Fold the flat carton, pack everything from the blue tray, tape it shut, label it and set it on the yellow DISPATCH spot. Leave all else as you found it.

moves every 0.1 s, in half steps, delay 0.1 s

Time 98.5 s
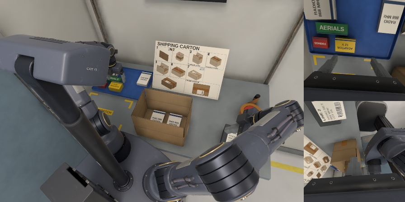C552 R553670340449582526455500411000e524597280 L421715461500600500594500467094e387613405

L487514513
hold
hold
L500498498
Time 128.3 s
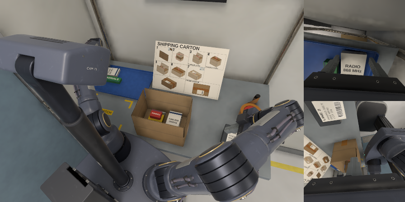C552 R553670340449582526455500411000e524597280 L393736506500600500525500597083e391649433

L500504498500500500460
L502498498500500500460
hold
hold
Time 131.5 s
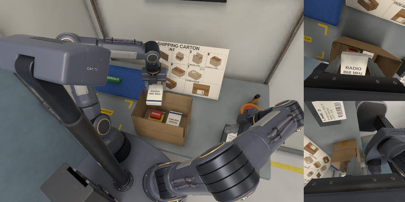C552 R553671340449582526455500411000e524597280 L488683407499600500599501485071e411604402

L603502420498528498500e608530532
L579500438500522500500e587524515
L537500471e542512505
hold
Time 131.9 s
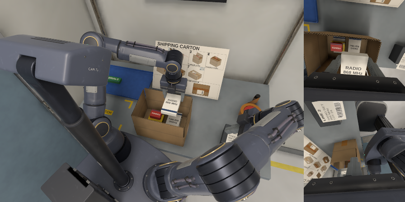C552 R554671340449582526455500411000e524597280 L507684392499600500595501468071e431610409

L496498501498500498500
hold
L496524499
L496570501
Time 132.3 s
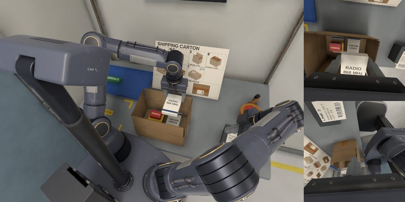C552 R553671340449582526455500411000e524597280 L507684392500600500595500468071e432610409

L498606502
L498620500e538540531
L497620497e542544532
L496620499e547548529
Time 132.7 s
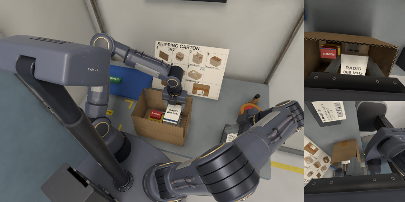C552 R553671340449582526455500411000e524597280 L507708393499600500595500468071e438616413

L496598499e540540521
L496560499e526526512
L497526497500500500514e511512506
L498508500500500500512
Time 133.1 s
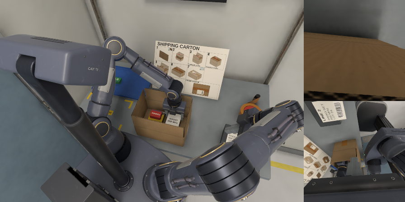C552 R553671340449582526455500411000e524597280 L507726393500600500595500468071e446624418

L498502500
hold
hold
hold
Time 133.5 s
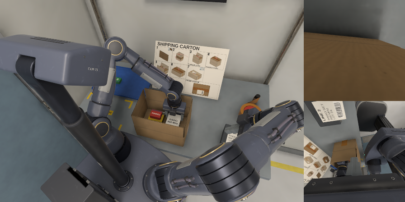C552 R553671340449582526455500411000e524597280 L507727393500600500595500468071e447625418

hold
hold
hold
L498444500
L498388500
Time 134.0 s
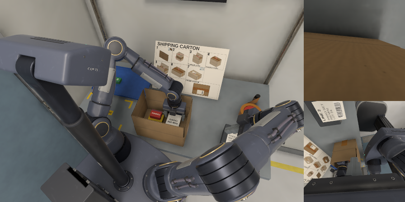C552 R553671340449582526455500411000e524597280 L507726392499600499595501468083e447625418

L498366500e446450474
L496370501e452460475
L488370508500496500500e449460472
L474380517500492500500e443462471
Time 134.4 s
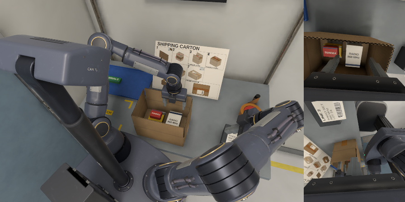C552 R553671340449582526455500411000e524597280 L507697393500600500595500469083e436615413

L440414538500482502500e422466471
L411452560500472502500e403468466
L394482571500466500500e398470459
L392496573500464500500e408474451
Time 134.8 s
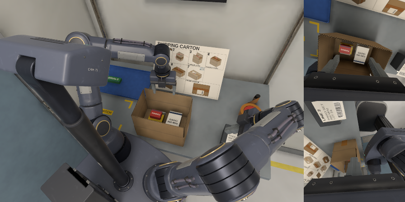C552 R553671340449582526455500411000e524597280 L493681403500600500599500484083e419606406

L392502574500464502500
L391504576500462502500
L395506575500462500500
L393510577502462500496
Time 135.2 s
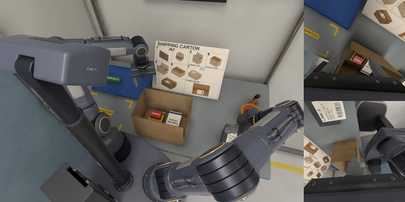C552 R553671340449582526455500411000e524597280 L470682420500600499599500513083e401601394

L401520579502462502500
L406532582500460502491
L411544587500458500500
L418552584502456500495
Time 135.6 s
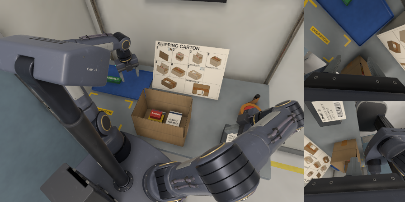C552 R553671340449582526455500411000e524597280 L448688438500600499591500542074e396600387

L422556583502456502500e489526549
L422560585502456502495e486534556
L424562586502456500500
L426560584502456500495
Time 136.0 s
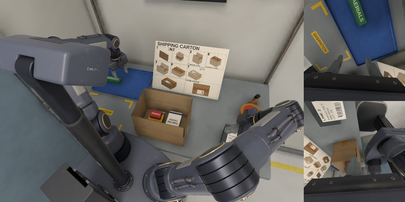C552 R553671340449582526455500411000e524597280 L431701457500600499572501569064e394605397

L424560586502456500500
L426560586502458500495
L423560588502456500500
L432554577502460500500e488562557
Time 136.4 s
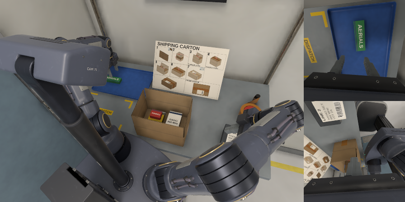C552 R553670340449582526455500411000e524597280 L415714476500600499546501589054e392615410

L459534546502476500500
L486512515
L502498500502498500500
hold
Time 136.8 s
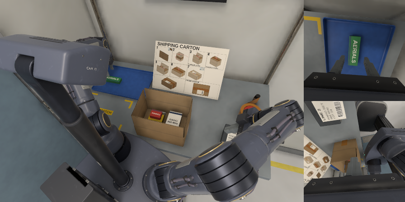C552 R553670340449582526455500411000e524597280 L407720485500600499532501595054e390624418

hold
hold
hold
L503498497
hold
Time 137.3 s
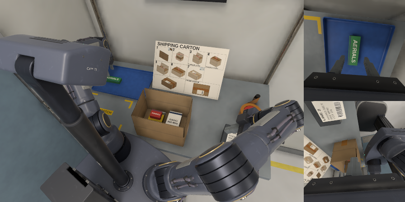C552 R553670340449582526455500411000e524597280 L407720485500600500531500595054e390624418

hold
L500498498
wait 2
L498534498
L497566497
L497574497
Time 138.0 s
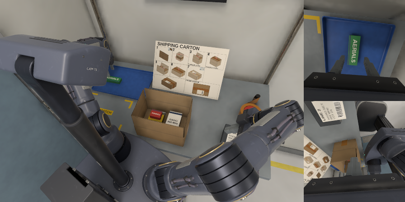C552 R553670340449582526455500411000e524597280 L408723485500600500531500595054e391625419

L498558498
L498540498
L500522498500500500460
L500508498500500500460
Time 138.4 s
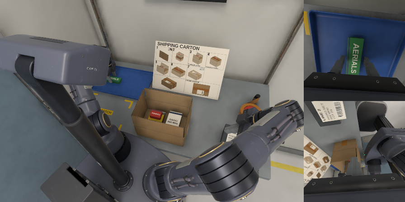C552 R553670340449582526455500411000e524597280 L407736484500600499531501595054e391631424

L500502498500500500460
hold
L500498498500500500460
L500496498502502500490
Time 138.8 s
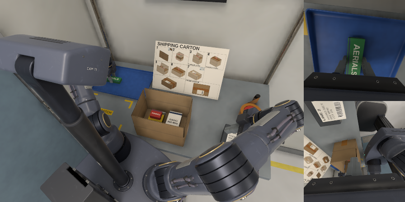C552 R553670340449582526455500411000e524597280 L407738484500600499531501595039e391632424

L500490498502502500490
L503450495500502500490
L512408484500508498500e496452462
L537400455500524498500e497436448
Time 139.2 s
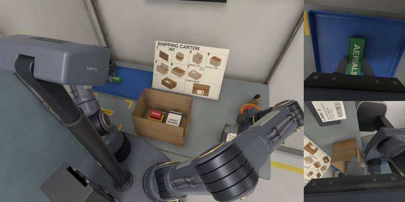C552 R553671340449582526455500411000e524597280 L407734484499600500532500595038e391629423

L559414427500540500500e507434442
L574422414498550502500e511436439
L577428410498552502500
L577430410498552500500
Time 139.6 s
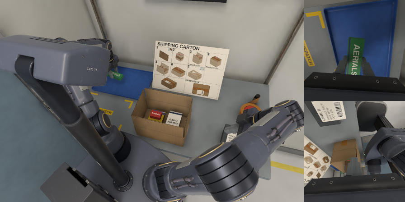C552 R553671340449582526455500411000e524597280 L419715471500600500556500583038e392615410

L575430410498552500500
L577428408498552500500
L575430410498550500500
L577430412498552500500
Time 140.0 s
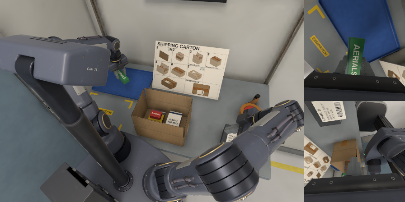C552 R553671340449582526455500411000e524597280 L435699452499600500583500555038e394604396

L579432411498552498500
L585444410498548498500
L592460410498542500500
L599478411498536500500e516506530
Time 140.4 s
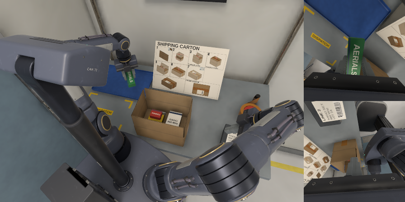C552 R553671340449582526455500411000e524597280 L453685433500600500598500521038e396599386

L605492413500532500500e527514553
L602500418500528500500e544520563
L607502413498528498500e563524567
L607502413498528498500
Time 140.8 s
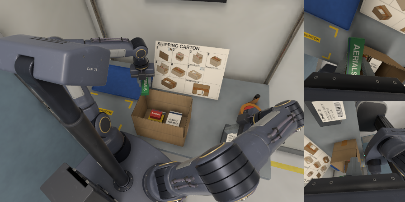C552 R553671340449582526455500411000e524597280 L475683414499600500600501496038e403602395

L607502413500528498500
L604502416500528498500
L597502421498526498500
L560502450498516500500e568520515
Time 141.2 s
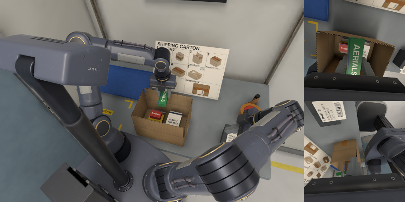C552 R553671340449582526455500411000e524597280 L498683396499600500597501475038e423607406

Le523510509
L498498502500500498500
hold
L498506500
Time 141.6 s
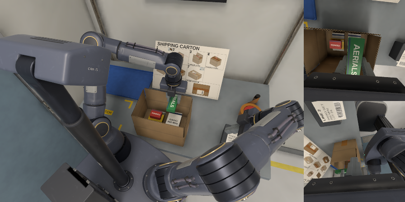C552 R553671340449582526455500411000e524597280 L506684389500600500595500468038e432609408

L498542500
L498580500
L496600499e529530525
L497604497e535536528
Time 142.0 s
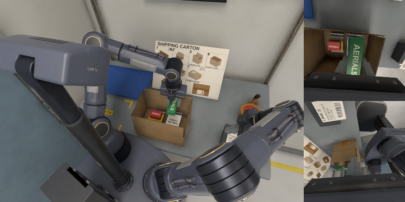C552 R553671340449582526455500411000e524597280 L506693389499600500595500468038e434611410

L496602499e538536525
L496600499e540536521
L497572497e531528515
L498538498500500498515
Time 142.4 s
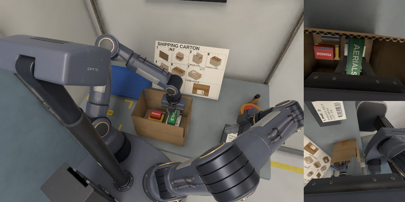C552 R553671340449582526455500411000e524597280 L506716389499600500595501468038e443619415

L498516500500500498513
hold
L498498500500500500500
hold
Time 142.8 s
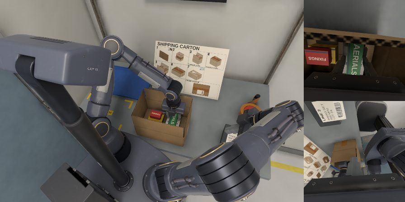C552 R553671340449582526455500411000e524597280 L506722389500600500595500468053e445622416

hold
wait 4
L496500501
L494500501
hold
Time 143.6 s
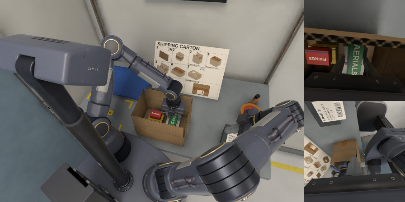C552 R553671340449582526455500411000e524597280 L506722389500600500595500468051e445622416

hold
hold
L498452500
L498404500
L498384500e452460477
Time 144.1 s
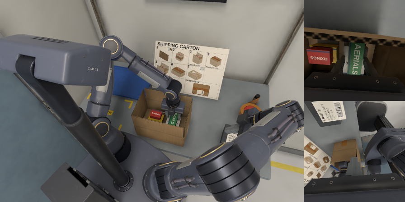C552 R553671340449582526455500411000e524597280 L505718389500600500595500468051e443620416

L498386500e458468478
L498386500e464470478
L498386500e469472475
L498388500e475476476
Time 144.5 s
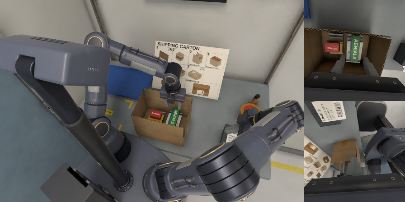C552 R553671340449582526455500411000e524597280 L506693389500600500595500468051e433611410

L496396499e482480478
L497432497
hold
L498498500
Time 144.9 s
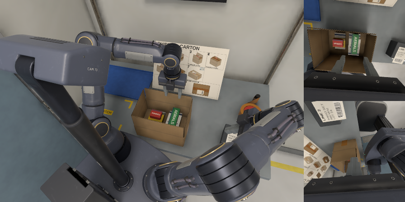C552 R553671340449582526455500411000e524597280 L505673389500600500595500468051e429607406

hold
hold
B493498506
B482493516
